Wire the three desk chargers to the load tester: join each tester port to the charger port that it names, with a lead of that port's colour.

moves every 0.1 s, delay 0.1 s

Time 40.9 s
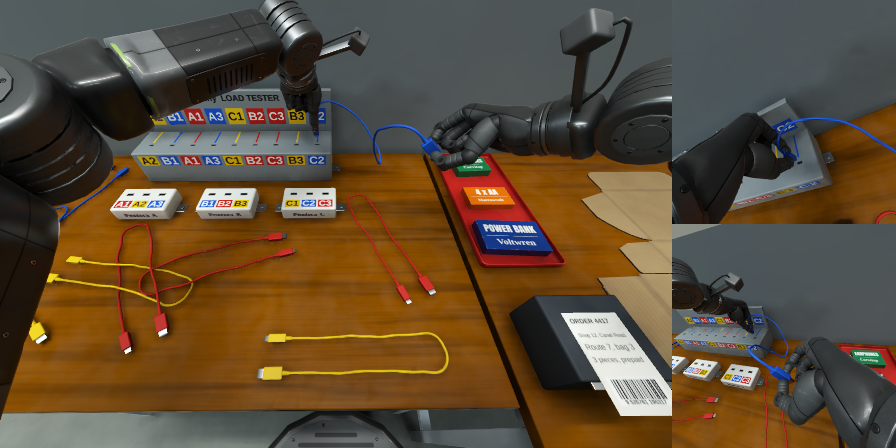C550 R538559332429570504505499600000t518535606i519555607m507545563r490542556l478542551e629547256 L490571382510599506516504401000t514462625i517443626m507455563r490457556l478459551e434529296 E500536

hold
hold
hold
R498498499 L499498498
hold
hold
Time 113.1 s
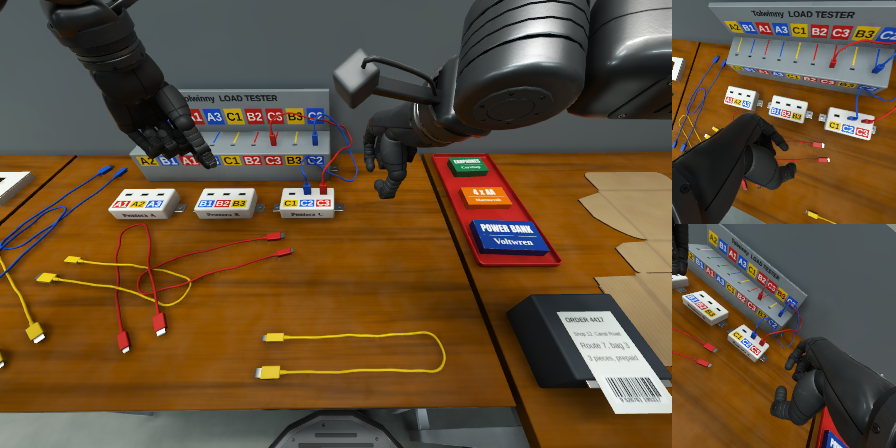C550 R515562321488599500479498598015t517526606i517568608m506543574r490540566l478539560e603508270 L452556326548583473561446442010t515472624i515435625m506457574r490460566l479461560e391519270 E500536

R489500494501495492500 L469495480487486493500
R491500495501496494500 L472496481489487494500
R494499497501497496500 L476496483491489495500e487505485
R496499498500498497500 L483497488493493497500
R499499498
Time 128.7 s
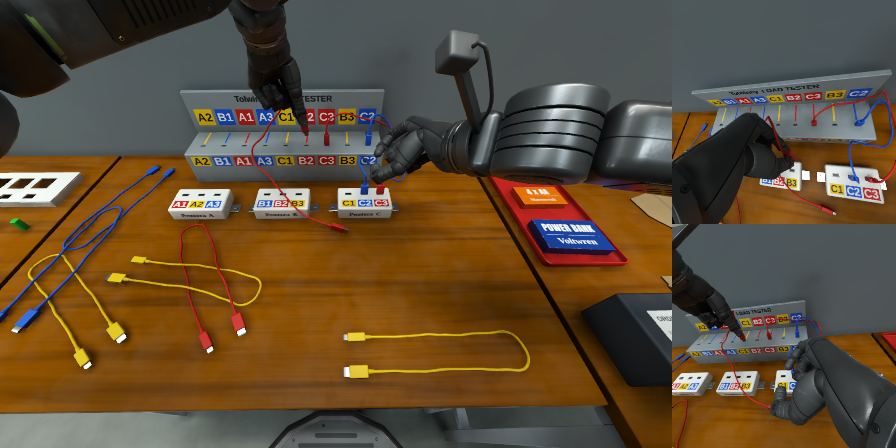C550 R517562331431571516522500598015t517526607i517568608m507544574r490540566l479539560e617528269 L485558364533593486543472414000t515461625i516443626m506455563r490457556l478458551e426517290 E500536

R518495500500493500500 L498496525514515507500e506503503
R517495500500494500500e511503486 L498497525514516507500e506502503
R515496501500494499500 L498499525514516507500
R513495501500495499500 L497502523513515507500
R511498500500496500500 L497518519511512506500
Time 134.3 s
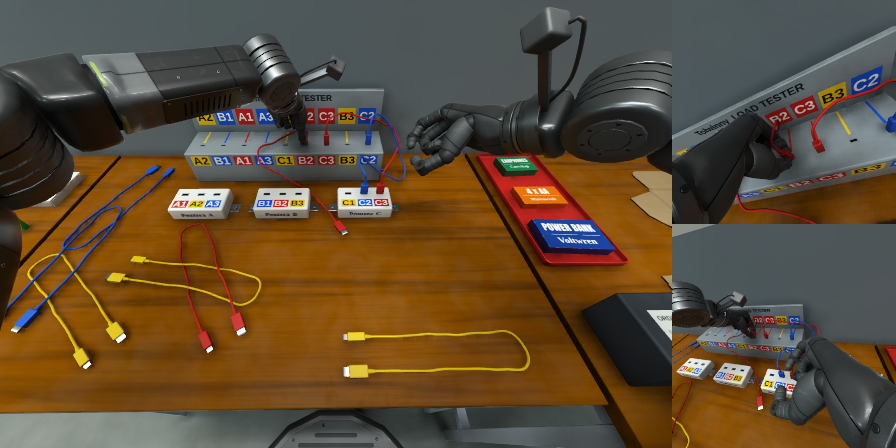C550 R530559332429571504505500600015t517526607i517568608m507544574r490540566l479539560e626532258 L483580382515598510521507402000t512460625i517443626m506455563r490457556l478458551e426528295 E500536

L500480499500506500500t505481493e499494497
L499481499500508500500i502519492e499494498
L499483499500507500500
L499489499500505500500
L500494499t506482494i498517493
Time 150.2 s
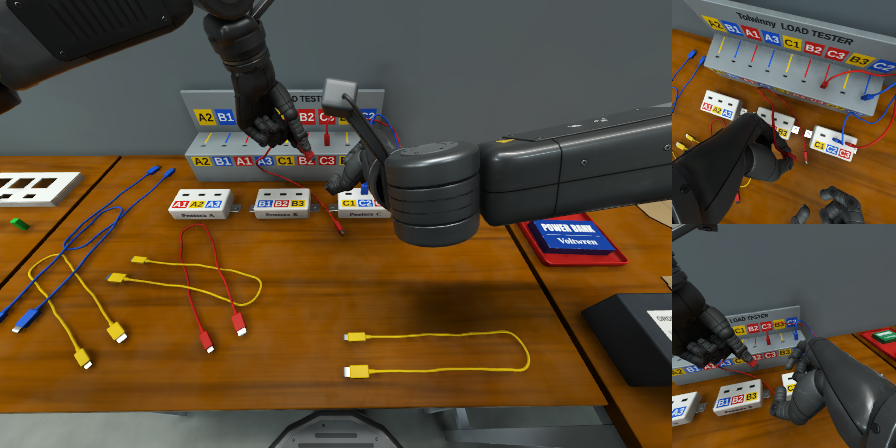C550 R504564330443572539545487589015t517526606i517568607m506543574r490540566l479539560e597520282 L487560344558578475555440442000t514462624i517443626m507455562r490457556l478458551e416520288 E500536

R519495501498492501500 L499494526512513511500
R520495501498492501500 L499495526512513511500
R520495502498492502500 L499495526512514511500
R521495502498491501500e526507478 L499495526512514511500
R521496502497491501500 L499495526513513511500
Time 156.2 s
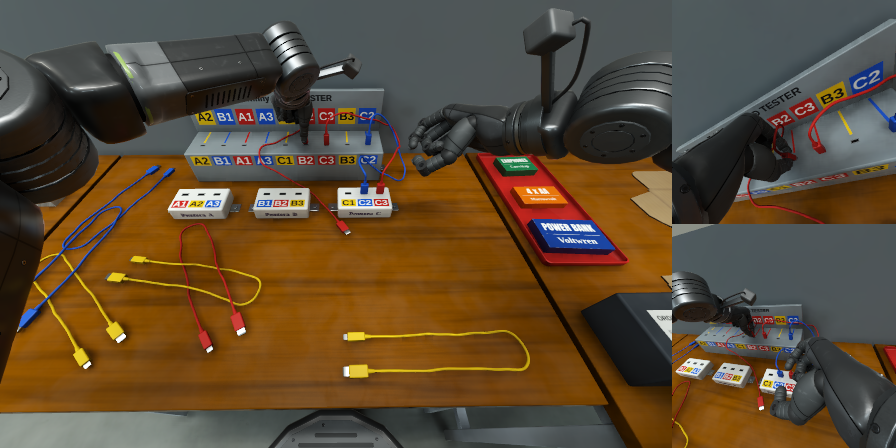C550 R531559332430571504506500600015t517526606i517568607m506543574r490540566l479539560e626530257 L484578382502600509523508403000t512462624i518444626m507455562r490457556l478458551e433527296 E500536

L497504500e502501501
L497504495e498499500
L499504494e498498499
L501504497
L501504501
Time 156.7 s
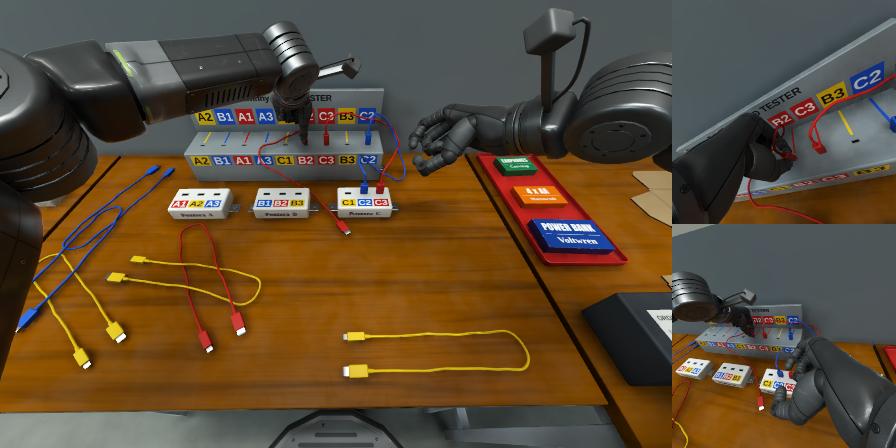C550 R531559332430571504506500600015t517526606i517568607m506543574r490540566l479539560e626530257 L483578382502600509523508403000t512462624i518444626m507455562r490457556l478458551e433527296 E500536

L499504504
L498504501
L499504498
L499504496
hold
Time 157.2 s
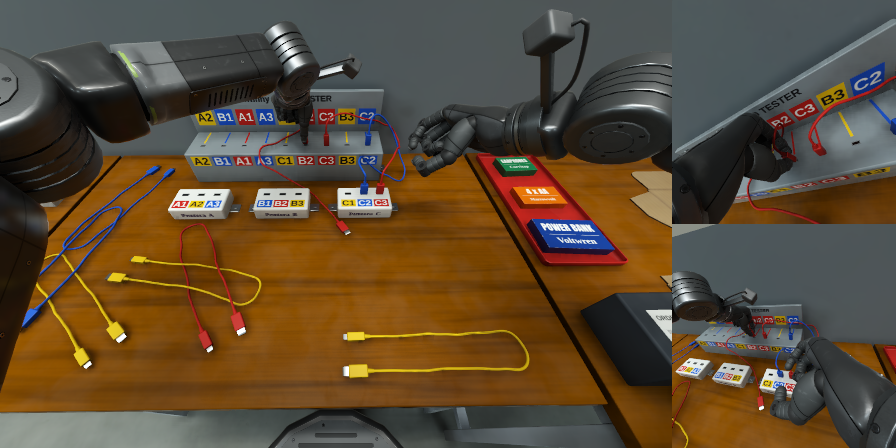C550 R531559332430571504506500600015t517526606i517568607m506543574r490540566l479539560e626530257 L484578383502600509523508403000t512462624i518445626m507455562r490457556l478458551e434527296 E500536

hold
hold
L499504498499498500500
L500504497499496500500
L501504497500495500500
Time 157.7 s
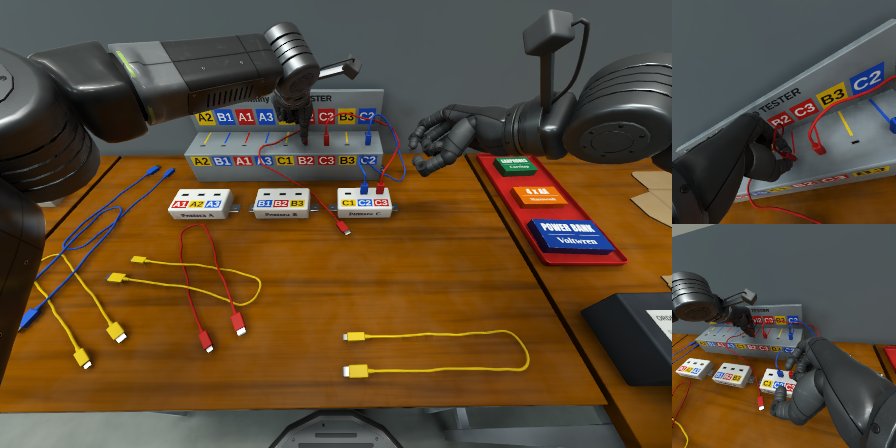C550 R531559332430571504506500600015t517526606i517568607m506543574r490540566l479539560e626530257 L483578383502600509524508403000t512462624i518445626m507455562r490457556l478458551e434527296 E500536

L502504497500495500500
L501505500499495500500
L499505503499496500500
L498505500
L497505496
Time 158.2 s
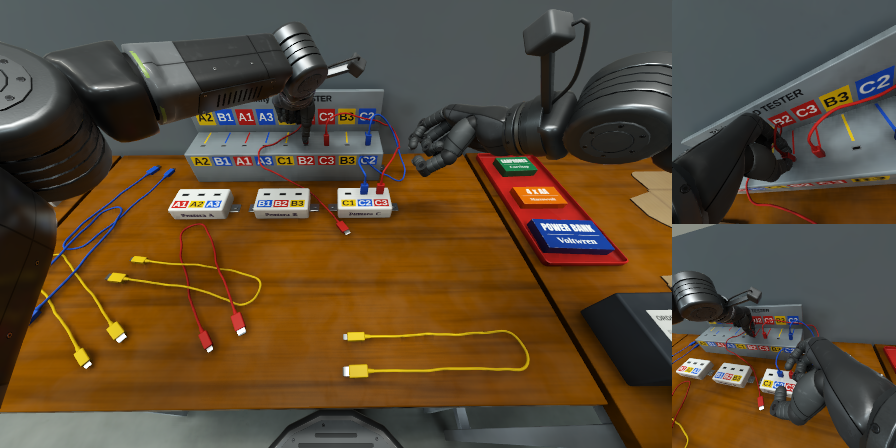C550 R531559332430571504506500600015t517526606i517568607m506543574r490540566l479539560e626530257 L484578383501600509532508406000t512462624i518445626m507455562r490457556l478458551e437527297 E500536

L499505495
L501505497
L501505500
L499505503
L498505500
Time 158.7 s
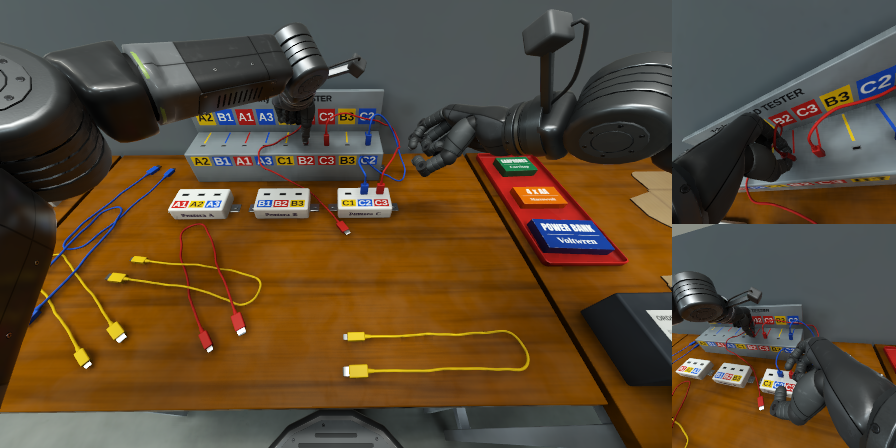C550 R531559332430571504506500600015t517526606i517568607m506543574r490540566l479539560e626530257 L484578383501600509532508406000t512462624i518445626m507455562r490457556l478458551e437527297 E500536

L498505496
L499505495
L501505496
L501505500
L499505503
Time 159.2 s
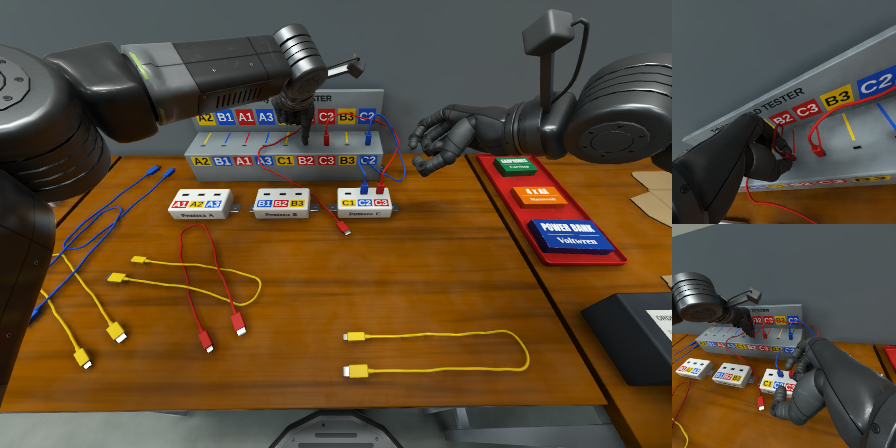C550 R531559332430571504506500600015t517526606i517568607m506543574r490540566l479539560e626530257 L484578382501600509532508406000t512462624i518445626m507455562r490457556l478458551e436527296 E500536

L497505500
L497505496
L499505495
L501505497
L501505501
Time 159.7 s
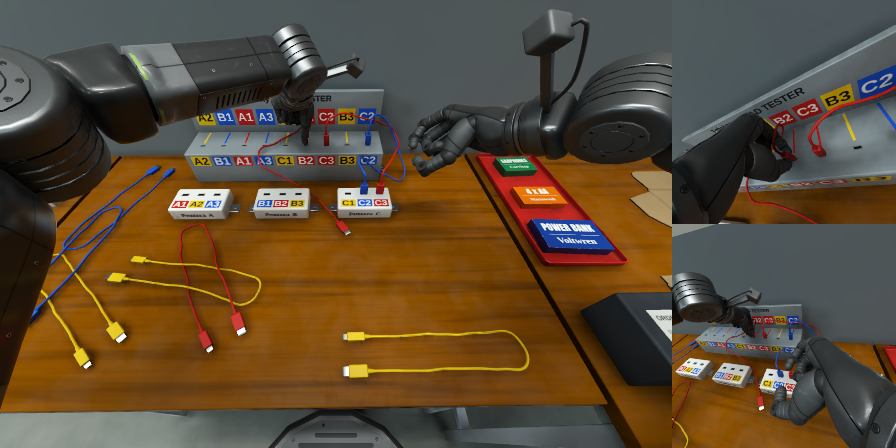C550 R531559332430571504506500600015t517526606i517568607m506543574r490540566l479539560e626530257 L484578382501600509532508406000t512462624i518445626m507455562r490457556l478458551e436527296 E500536

L499505503
L498505501
L499505498e502499500
L499504497
hold
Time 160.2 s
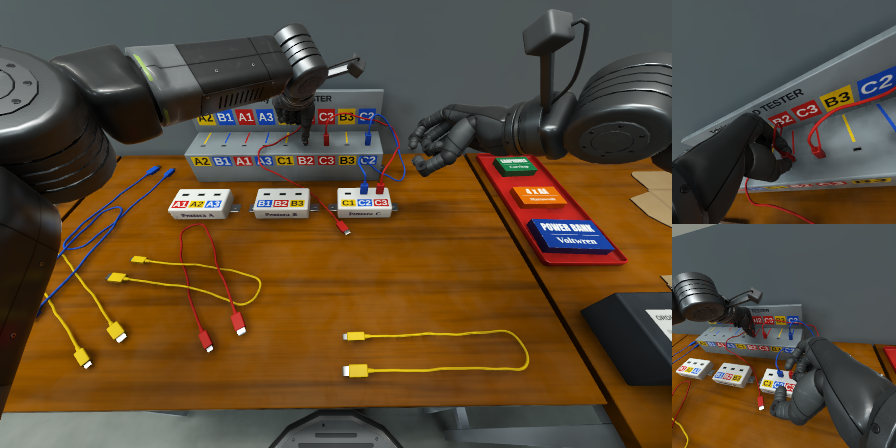C550 R531559332430571504506500600015t517526606i517568607m506543574r490540566l479539560e626530257 L484579383501600509532508406000t511462624i518445626m507455562r490457556l478458551e437527297 E500536

hold
L499504497499498500500
L499504496499497500500
L500504496499496500500
L501504497500497500500
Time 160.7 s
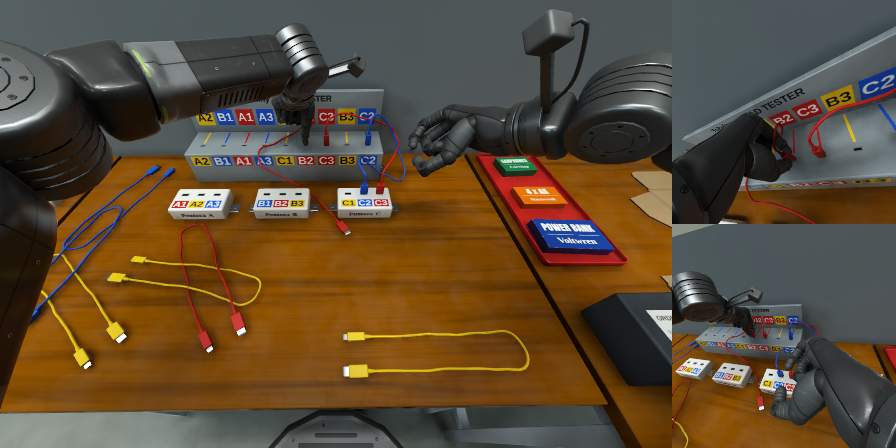C550 R531559332430571504506500600015t517526606i517568607m506543574r490540566l479539560e626530257 L484578383501600509534508406000t511462624i518445626m507455562r490457556l478458551e437527296 E500536

L501504500500497500500
L499505502499497500500
L497505500
L497505496
L499505495
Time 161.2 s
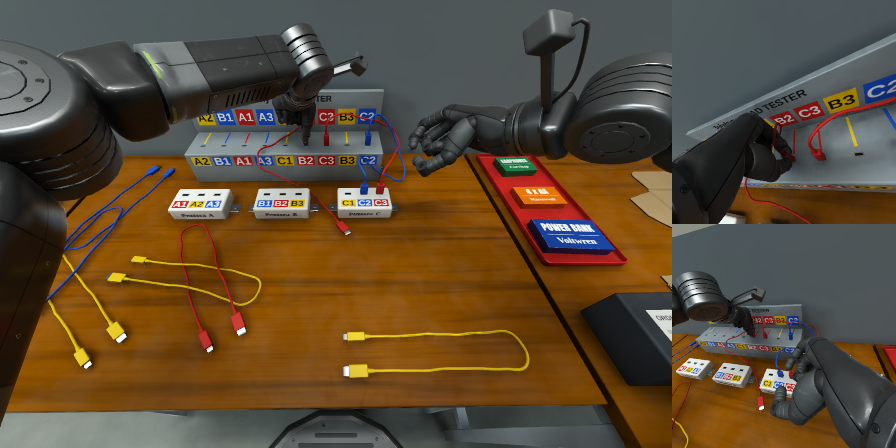C550 R531559332430571504506500600015t517526606i517568607m506543574r490540566l479539560e626530257 L484578383501600509539508408000t511462624i518445626m507455562r490457556l478458551e439527297 E500536

L501505497
L501505500
L499505502
L498505500
L497505496
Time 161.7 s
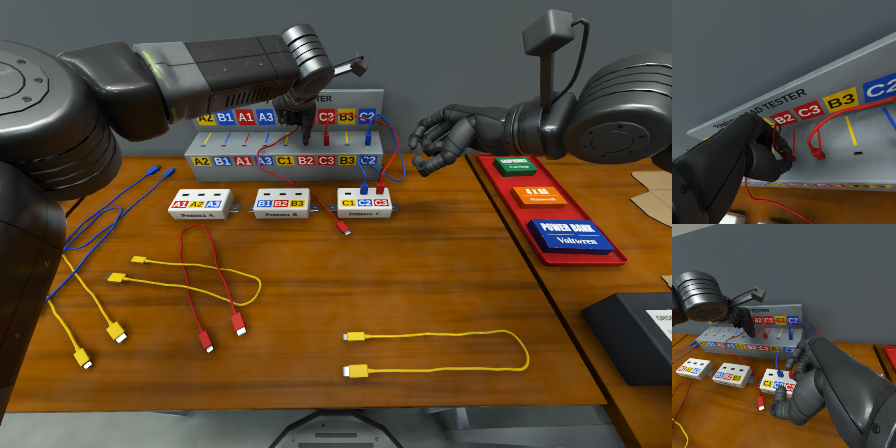C550 R531559332430571504506500600015t517526606i517568607m506543574r490540566l479539560e626530257 L484579383501600509539508408000t511462624i518445626m507455562r490457556l478458551e439527297 E500536

L499505495
L501505497
L501505501
L499505503
L497505500
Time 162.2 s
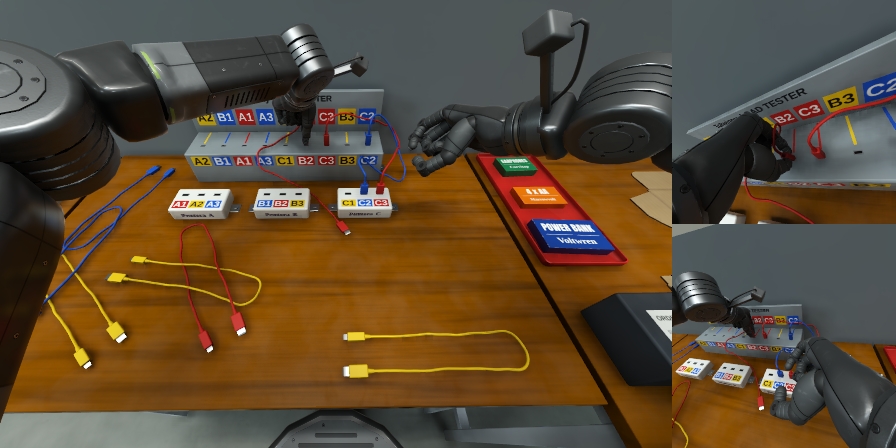C550 R531559332430571504506500600015t517526606i517568607m506543574r490540566l479539560e626530257 L484579383501600509539508408000t511462624i518445626m507455562r490457556l478458551e439527297 E500536

L497505495
L499505495
L501505497
L501505501
L500505503
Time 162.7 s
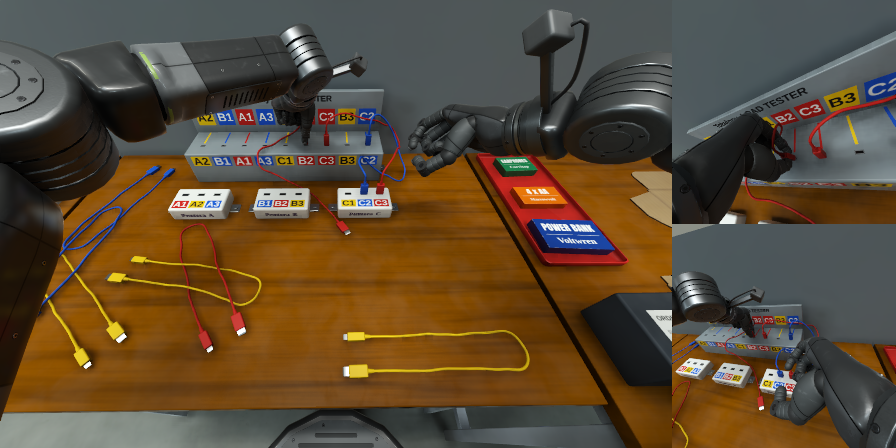C550 R531559332430571504506500600015t517526606i517568607m506543574r490540566l479539560e626530257 L484579382501600509539508408000t511462624i518445626m507455562r490457556l478458551e438527297 E500536

L498505501
L499505497
hold
hold
L499505498
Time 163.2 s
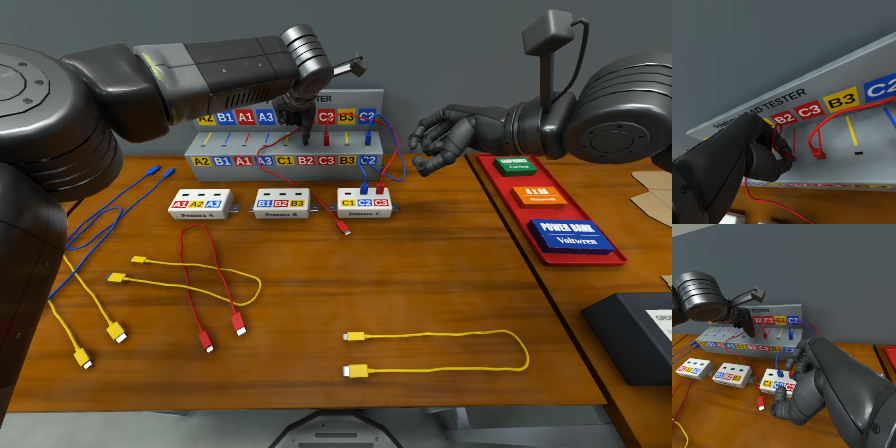C550 R531559332430571504506500600015t517526606i517568607m506543574r490540566l479539560e626530257 L484579383501600509539508408000t511462624i518445626m507455562r490457556l478458551e439527297 E500536

hold
hold
L498506498t506479492i502521491
Lt506478491i502522490
L499507498500499500500
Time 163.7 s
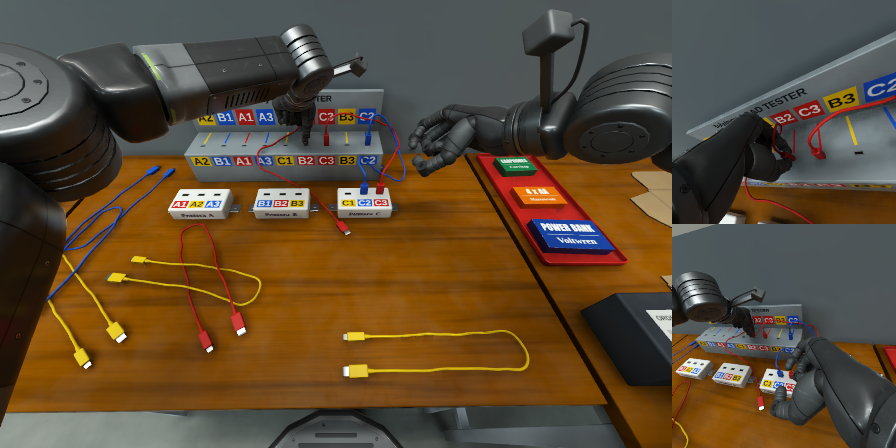C550 R531559332430571504506500600015t517526606i517568607m506543574r490540566l479539560e626530257 L484579383501600509539508408000t511462624i518445626m507455562r490457556l478458551e438527297 E500536

L501507498t506477491
L500507500
L499507502
L497507500
L497507496
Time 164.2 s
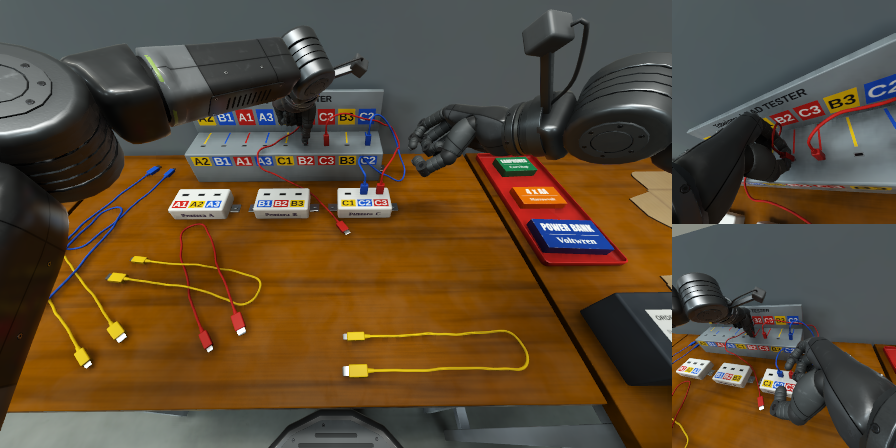C550 R531559332430571504506500600015t517526606i517568607m506543574r490540566l479539560e626530257 L484579383501599510540509409000t510461624i517445626m507455562r490457556l478458551e439528297 E500536

L499506495
L501506497
L501506500
L499506502
L497506500
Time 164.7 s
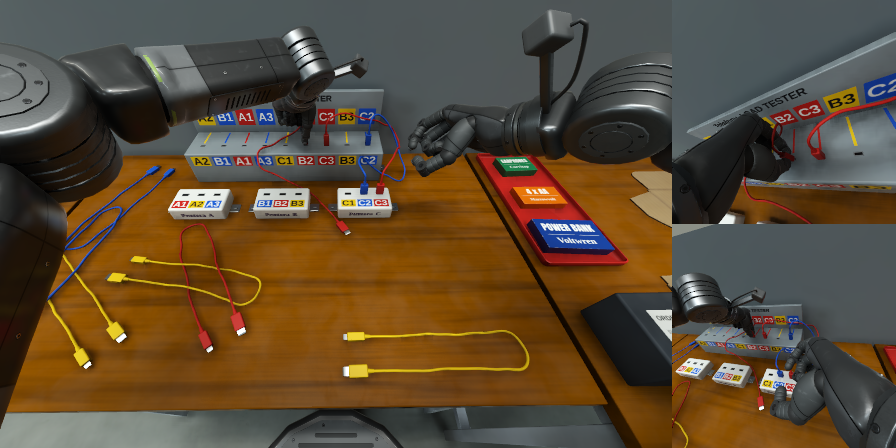C550 R531559332430571504506500600015t517526606i517568607m506543574r490540566l479539560e626530257 L484579383501599510540509409000t510461624i517445626m507455562r490457556l478458551e439528297 E500536

L497507496
L499506495e501499501
L501506497
L500506500
L499507502
